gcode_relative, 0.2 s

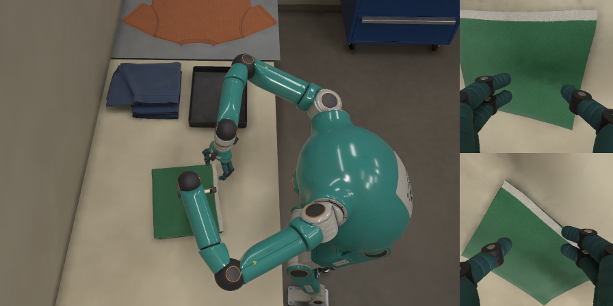R 460 2 111, 17 1 -99, -82 55 -14, 57, tips 0 -38 145, 12 37 147, -12 37 146. L 516 159 118, 6 -25 -97, -24 94 -25, 57, tips 0 38 145, 12 -37 146, -12 -37 147. Base. Camera 264 1017 1651, 8 -58 -81, -99 -14 0

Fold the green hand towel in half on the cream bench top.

T1 G91 G1 X0.6 Y9.0 Z-2.6 A0.5 B1.6 C-5.6 S58.3
T2 G91 G1 X19.9 Y-6.8 Z-0.3 A2.4 B0.9 C0.0 S58.2
